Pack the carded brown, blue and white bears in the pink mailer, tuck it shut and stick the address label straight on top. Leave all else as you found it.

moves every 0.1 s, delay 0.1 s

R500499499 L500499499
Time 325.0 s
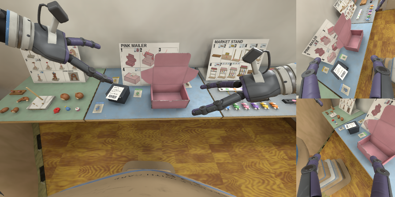C549 R542559302431566529552517584126t500426646i500574647e635535261 L463542325557565550540531414126t500575646i500426647e375515279

R500497499 L500497499
R500492499e498497504 L500492498e502498505
R499485498e497492505 L500484498e503493507
R499478498e497486505 L500478498e504487507
R500474498e496483506 L499474499e505484506
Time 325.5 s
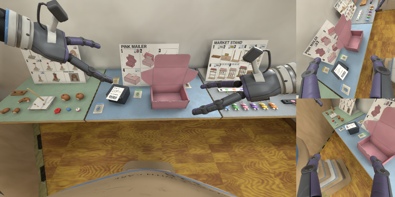C549 R542559302431566529552518584126t500426646i500574647e635536262 L463541326557565550540531414126t500575646i500426647e376517280

R500474499e496482506 L500474499e504483505
R499477499e497483505 L500477499e503483504
R499480499e498483503 L500480499e502484503
R500480499e498484502 L500481498e502485503
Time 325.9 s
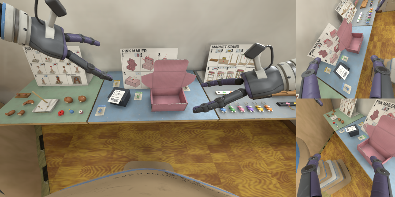C549 R542557302431566529552518584126t500426646i500574647e634536264 L463539326557565550540531414126t500575646i500426647e377517283

R500480499e498484503 L500481498e502485503
R500480498e498484503 L500480499e502484503
R499481498e498484502 L499481499e501484503
R499478499e498481502 L499478499e502482503
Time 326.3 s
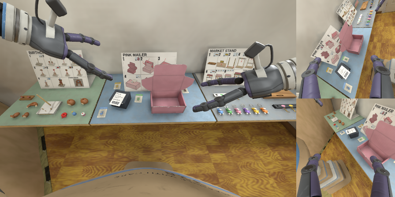C549 R542557303431566529552518584126t500426646i500574647e633537265 L463539327557565550540531414126t500575646i500426647e378518284

R500478499e498481502 L500477498e502482503
R500478499e498482502 L500478498e502482503
R500478498e498482503 L500479499e502482503
R500477499e498481503 L500477499e502482503
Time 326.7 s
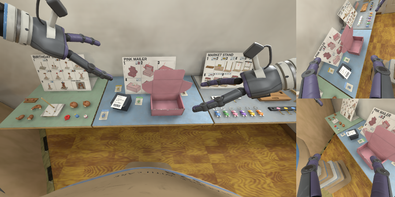C549 R542557303431566529552518584126t500426646i500574647e633538266 L463540327557565550540531414126t500575646i500426647e378520285

R500479499e498483503 L500478499e503483504
R499483499e499485502 L500483498e501486503
R499489498e499490501 L499489499e500490502
Re499496501 L499495499
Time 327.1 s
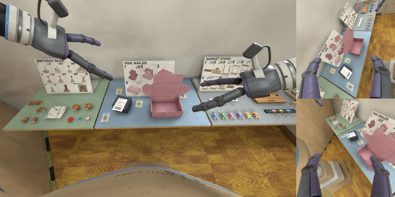C549 R542558303431566529552518584126t500426646i500574647e632539267 L463540327557565550540531414126t500575646i500426647e379521286

hold
hold
hold
L500498498
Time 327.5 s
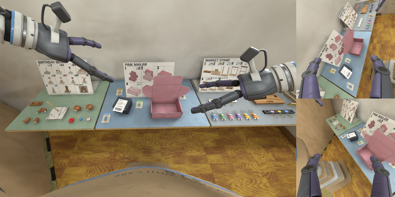C549 R542559303431566529552518584126t500426646i500574647e632541267 L463542327557565550540531414126t500575646i500426647e379522286

B501499501
B506495504
B513488508
B521480513
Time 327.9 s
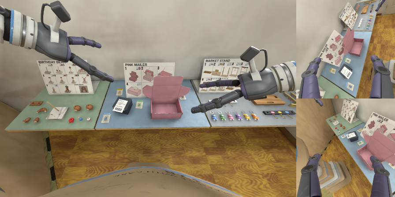C549 R542559304431566529552517584126t500426646i500574647e633541267 L463542327557565550540532414126t500575646i500426647e379522287

B528473518
B535468523
B540464525
B544459528
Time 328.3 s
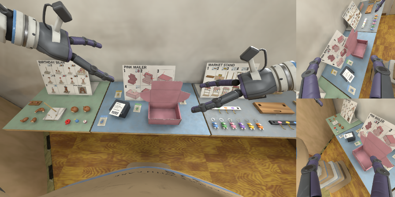C549 R542559304431566529552518584126t500426646i500574647e633541268 L463542328557565550540531414126t500575646i500426647e379522287

B545458529
B547457530
B546459529
B542462527
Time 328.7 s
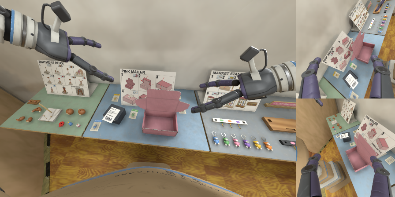C549 R542559303431566529552518584126t500426646i500574647e630541264 L463542327557565550540531414126t500575646i500426647e377522286

B537466524
B531471520
B525477515
B517484511
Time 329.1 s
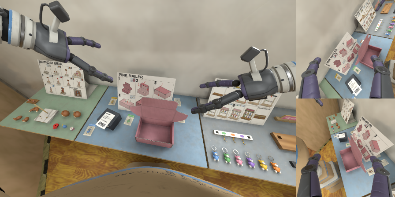C550 R542559303431566529552518584126t500426646i500574647e631541264 L462542327557565550540531414126t500575646i500426647e377522285

B509492506
R498498498
hold
hold
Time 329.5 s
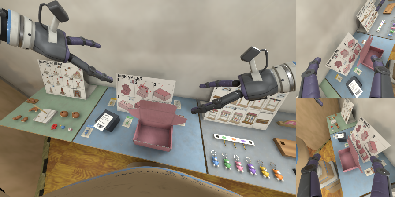C550 R542559303431566529552517584126t500426646i500574647e632540267 L462542327557565550540531414126t500575646i500426647e378522285

hold
R502503501490506503500t500502500i500498500e502497496 L498506500491494494500t500498500i500503500e495504496
R502508501478512507500t500512500i500488500e505494491 L494513500481487488500t500488500i500512500e491510494
R503511503468519510500e504499492 L489519499472481482500t500488500i500512500
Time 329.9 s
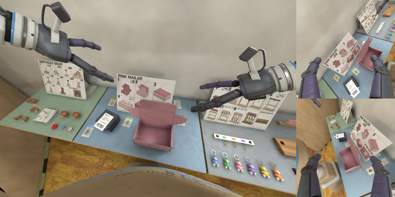C549 R542560303430567526555526579126t500427646i500572647e633540266 L462544327558566548546522414126t500573646i500428647e378523286

R504514504462523512500t500510499i500490499 L487522498467477478500t500490500i500511500
R506517505458526512500t500507499i500490499 L486523498464474477500t500493500i500511500
R507518507458527511500t500506500i500489500 L486522499464472478500t500494500i500511500
R508519508458527511500t500505500i500489500 L485522499464471479500t500495500i500511500
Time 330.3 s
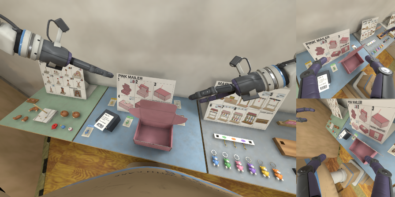C549 R544566305426565514566568531098t500441646i500556646e634542264 L457553327564568536570468437098t500559647i500444647e373530282

R509520508458528511500t500506500i500495500 L484523499463470479500t500494500i500511500
R510521508458528510500t500507500i500496500 L483523498463470479500t500493500i500511500
R510522508458528509500t500500501i500495500 L482523498464469481500t500492500i500511500
R510523508458529508500t500508501i500480499 L481524498464468482500t500492500i500505500
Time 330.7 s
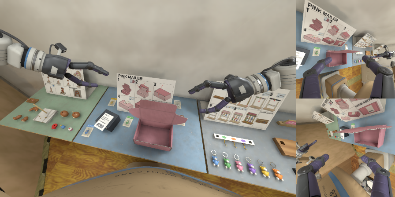C549 R547574309420560507556577470085t500448646i500549647e635547261 L452561327569566530571431488080t500552646i500456647e367538274

R510523508459529508500t500502500i500499500 L481525498465468483500t500492500i500505500
R511525509458529508500t500503499 L481526497464466484500t500492500
R510525509458529508500t500500499 L482526496465466486500t500493500
R510524508458529507500 L482526495466465487500t500499499i500507499
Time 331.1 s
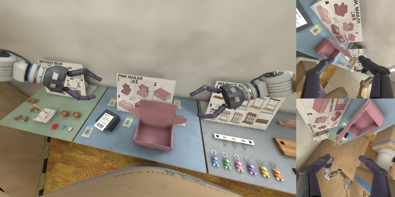C549 R552584313415553506523546414074t500452646i500543647e635553258 L444572327571564529543427554063t500542646i500463647e362543264

R510525508458529507500i500502500 L482528495465464488500t500492499i500516497
R509525509458529506500 L482528494466463488500t500498500i500499500
R508525509458529505500 L483528494467463489500
R508524510458529504500 L483528494468462490500
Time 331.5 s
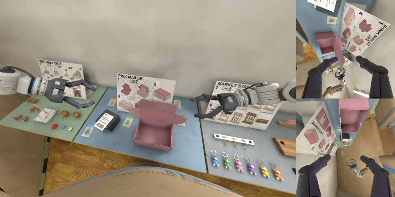C549 R556596317413549511477481404078t500453646i500547647e635558256 L436585325566567533487467594049t500535646i500470646e359543257

R509525510458530504500 L483529494468461490500
R508525511458530503500 L483529493469460489500i500499500
R508526510457530502500 L482529493470459489500
R508525510457530500500 L482527494472458489500
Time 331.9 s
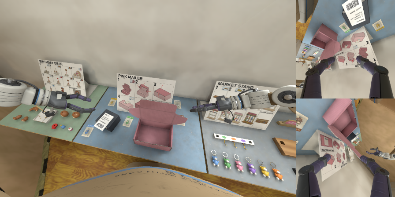C549 R559607322416552517447432449078t500453646i500547647e633563256 L428598323558573535436513576056t500536646i500464647e358543252

R508525509458530499500 L482527494473458488500
R508526509459532498500 L482527494474457487500
R508526508460532497500 L482527494475457487500
R508527508461534496500 L482526494476456487500
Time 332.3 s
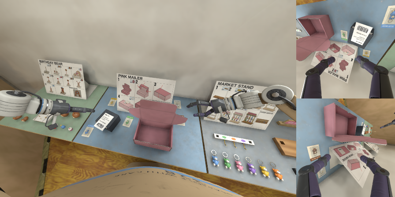C549 R563618326424563517440422519078t500452646i500547647e629567261 L421610321549579538413546518056t500537646i500464647e358543249

R508527507462536495500 L482526494477456486500
R508527507465537494500e490501514 L482526494479456485500
R508528507467540494500e490501513 L481526493480455485500
R507530508470542495500e489506510 L482525493481454485500
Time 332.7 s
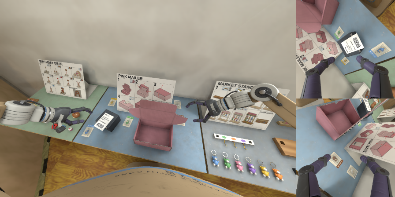C549 R566629329435574516458447574078t500452646i500547647e624570267 L414619320542582540429557458056t500536646i500464647e357543248

R506531507473544496500 L482524494482454484500
R504531507477545497500 L483523495484454484500
R503530506479546498500 L483523495485453484500
R501526504484540499500 L484523494487453484500
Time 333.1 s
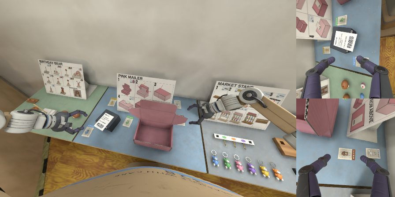C549 R569644333452585520518487597078t500452646i500547647e620574269 L405631318532585543493547412056t500537646i500464647e357544246

R501519503489532500500 L484522494488452484500
R501510501495518500500 L485521494489453484500
R501503500499507500500 L486521494490453484500
R500499499 L485522492490452484500
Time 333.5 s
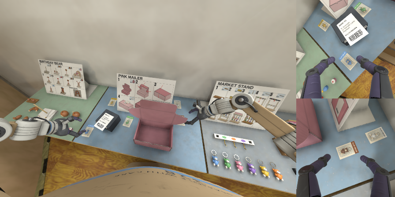C549 R570651335460588525553501585078t500452646i500547647e616580268 L398641316522586546560525424056t500537646i500464647e358547246

L487519492492455486500e502508505
L491513494495467490500
L495505497498482495500
L500503497499491497500e501507498
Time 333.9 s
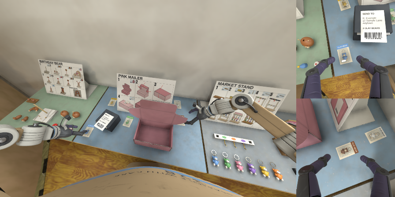C549 R570651335460588525554500584078t500452646i500547647e616580268 L393648314512588546593506465056t500537646i500464647e358550247

L501502498499493497500e501512492
L501503498499493497500e503521486
L501502499499493498500e505527481
L496502497499493499500e507530477
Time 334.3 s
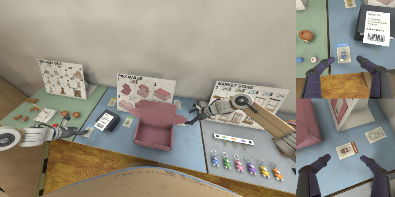C549 R570651335460588525553500584078t500452646i500547647e616580268 L394650313511588546597501475056t500537646i500464647e359554244

L494500496499494499500e505521481
L495499496e503510491
hold
hold
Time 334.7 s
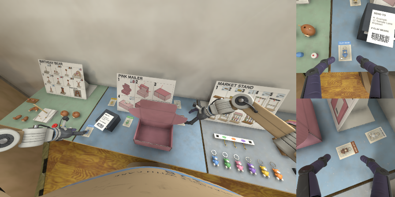C549 R570651335460588525554500584078t500452646i500547647e616580268 L392651313509588546598499481056t500537646i500464647e360562237

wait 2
R501498498 L501497499
hold
L501497498
hold
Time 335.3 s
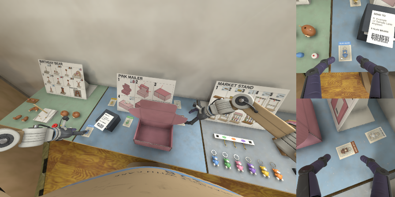C549 R570651335460588525553500584078t500452646i500547647e616580268 L392650313509588546598500481056t500537646i500464647e360562237

R501498499
hold
R499502500
R496511501
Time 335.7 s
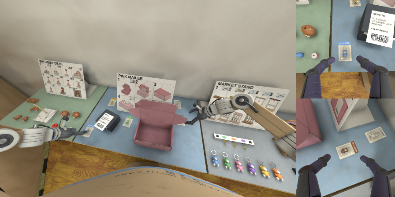C549 R570650335460588525554500584078t500452646i500547647e616580268 L392650313509588546598500481056t500537646i500464647e360561237

R493520503
R491526504500501500500
R491526505
R492523503
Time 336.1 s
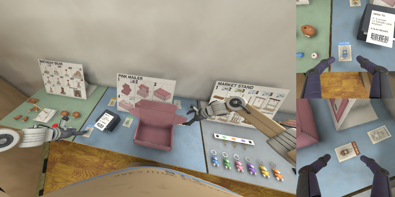C549 R568656336460588525553500585078t500452646i500547647e612582269 L392650313509588546598500481056t500537646i500464647e360561237

R494518503
R495514502
R497511502
R498506501
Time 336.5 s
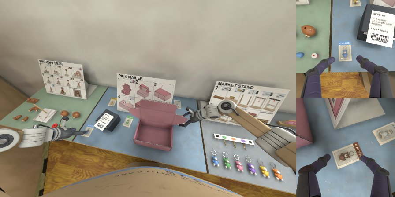C549 R564666338460588525554501584078t500452646i500547647e607585272 L392650312509588546598500481056t500537646i500464647e360561237

hold
hold
Rt500505500i500495500
hold
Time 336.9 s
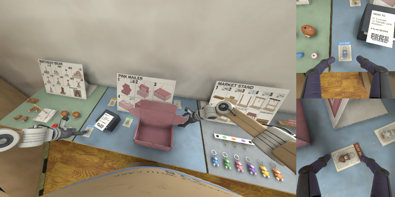C549 R564668338461588525554500584078t500452646i500547647e606586272 L392650312509588546598500481056t500537646i500464647e360561237

Ri500495500
Rt500505500i500495500
Rt500505500i500495500
Rt500505500i500495500
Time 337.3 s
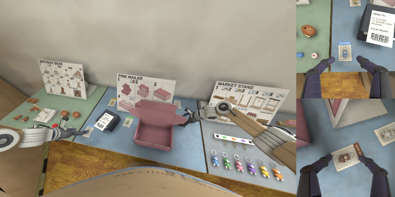C549 R564668338461588525554500584067t500458646i500541647e606586272 L392650312509588546598500481056t500537646i500464647e360561237

Rt500502500
Rt500509499i500486498
Rt500516497i500476495
Rt500519497i500473494
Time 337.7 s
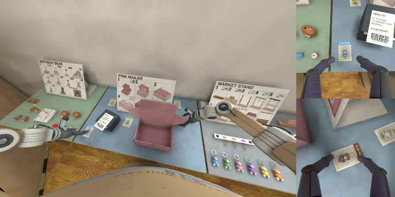C549 R564668338461588525554500584062t500460646i500539647e606586272 L392650312509588546598500481056t500537646i500464647e360561237

Rt500520496i500472494
Rt500520496
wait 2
R501495498
R503485497
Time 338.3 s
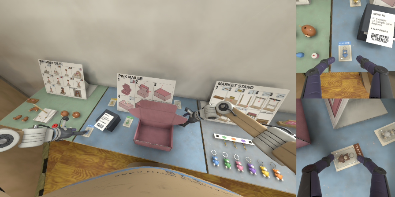C549 R564668338461588525554500584058t500462646i500537646e606586272 L392650312509588546598500481056t500537646i500464647e360561237

R505476497
R506471497
R504476497
R503487497
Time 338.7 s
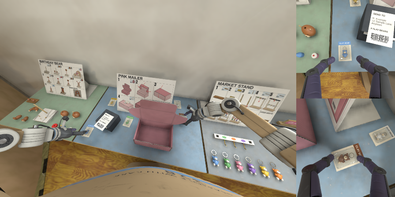C549 R565659338461588526554500584058t500462646i500537646e610584270 L392650312509588546598500481056t500537646i500464647e360561237

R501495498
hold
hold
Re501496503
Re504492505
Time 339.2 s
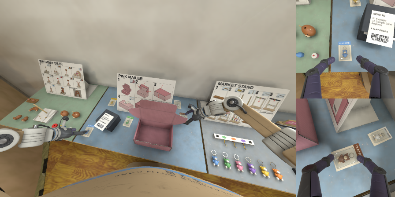C549 R565657337461588525554500584058t500462646i500537646e611583270 L392650313509588546598500481056t500537646i500464647e360561237

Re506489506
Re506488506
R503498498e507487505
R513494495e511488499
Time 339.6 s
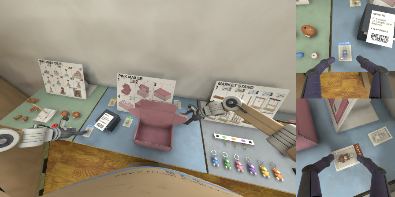C549 R565657337461588525554500584058t500462646i500537646e613579272 L392650313509588546598500481056t500537646i500464647e360561237

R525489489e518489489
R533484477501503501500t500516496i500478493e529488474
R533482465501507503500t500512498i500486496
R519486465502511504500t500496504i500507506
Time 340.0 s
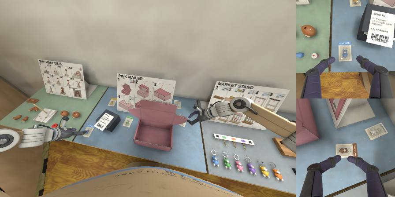C549 R574654333461588526556500583011t500483642i500510640e622574266 L392651312509588546598500481056t500537646i500464647e360561237

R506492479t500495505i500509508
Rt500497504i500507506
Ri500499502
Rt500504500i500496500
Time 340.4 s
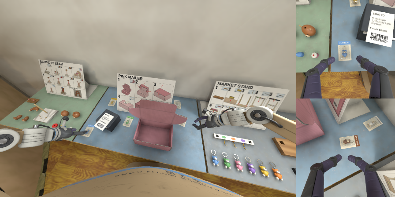C549 R578650325461586532564500577015t500482646i500514646e629572256 L392650313509588546598500481056t500537646i500464647e360562238

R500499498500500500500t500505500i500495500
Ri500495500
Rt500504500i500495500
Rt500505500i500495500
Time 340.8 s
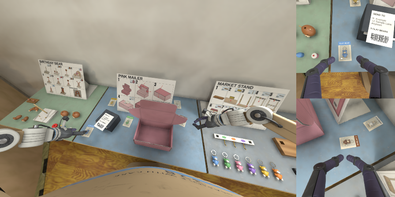C549 R578650324461586532563500577005t500488646i500509647e629572256 L392650313509588546598500481056t500537646i500464647e360562237

R499499501500499500500t500492500i500511500
R497500505500497500500t500479500i500524500
R494500509500494499500t500469500i500535500
R492501511499493499500t500472500i500531500
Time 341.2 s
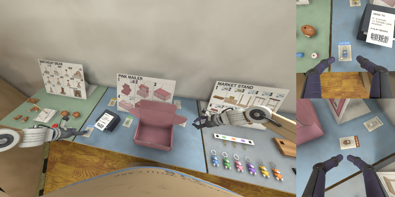C549 R578651325460587531562500578018t500481646i500516647e628572257 L392650313509588546598500481056t500537646i500464647e360562238

R492500512499493498500
R492500512500493498500
R492500512500492499500
R493501511499492499500t500499500i500502500
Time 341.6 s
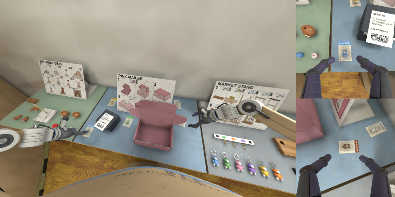C549 R574651330459588526554500584075t500454646i500545647e624573264 L392650313509588546598500481056t500537646i500464647e360562237

R494500510499494499500
hold
R499499501
hold
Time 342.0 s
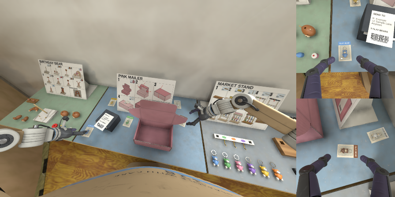C549 R572652334458588521546501589077t500453646i500547647e619573270 L392651312509588546598500481056t500537646i500464647e360562237

hold
hold
R497507501
R494517502
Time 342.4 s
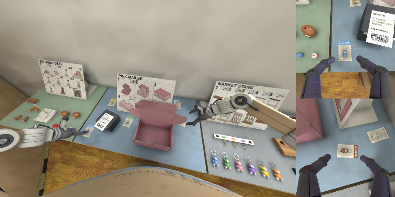C549 R572652334458588522547500588077t500453646i500547647e619574271 L392650313509588546598500481056t500537646i500464647e360562237

R492524503501499499500
R491525504
R492522503
R494517502
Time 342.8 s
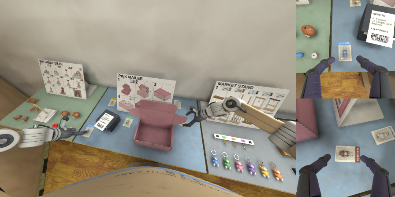C549 R569661336458588522546500589078t500453646i500547647e614578273 L392650313509588546598500481056t500537646i500464647e360562237

R495515501
R495513501
R497507501
hold
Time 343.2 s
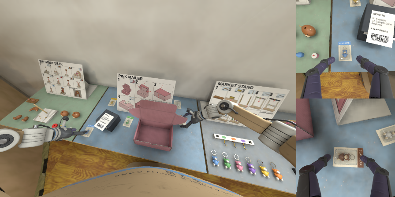C549 R566668337458588522546500589078t500453646i500547647e609581275 L392650312509588546598500481056t500537646i500464647e360562237

R501499499
Rt500505500i500495500
hold
hold
Rt500504500i500495500
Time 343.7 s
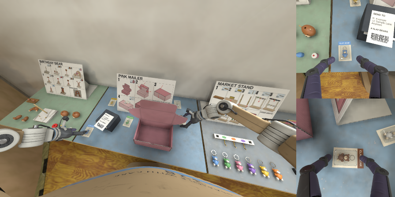C549 R566669337459588522546499589071t500456646i500544647e608581275 L392651312509588546598500481056t500537646i500464647e360562237

Rt500504500i500495500
Rt500504500i500495500
Rt500505500i500495500
Rt500500499i500495500
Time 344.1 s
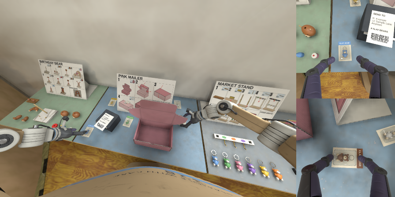C549 R566669337459588522546499589063t500460646i500540647e608581275 L392651313509588546598500481056t500537646i500464647e360562237

Rt500499500i500495500
Ri500495500
Ri500495500
Ri500495500
Rt500505499i500494499
Rt500512498i500485496
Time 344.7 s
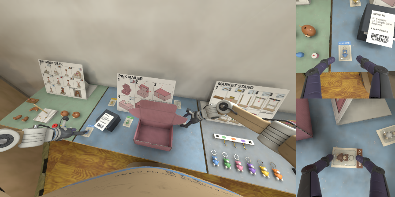C549 R566669337459588522546499589058t500460646i500534647e608581275 L392651313509588546598500481056t500537646i500464647e360562237

Rt500519496i500476493
Rt500519496i500474492
R501497499t500520496i500473492
R502488498
R504477497
R505472496
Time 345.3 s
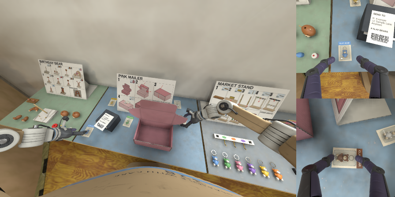C549 R566667337459588522546499589053t500463646i500532646e609580275 L392651312509588546598500481056t500537646i500464647e360562237

R505474497
R503483498
hold
hold
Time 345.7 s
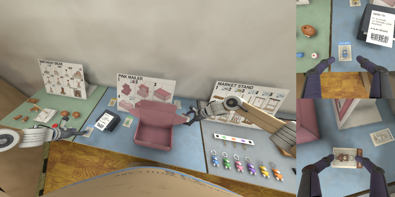C549 R568658336459588522546499589053t500463646i500532646e614577273 L392650313509588546598500481056t500537646i500464647e360562237

hold
hold
hold
Re501493505
Re503488507
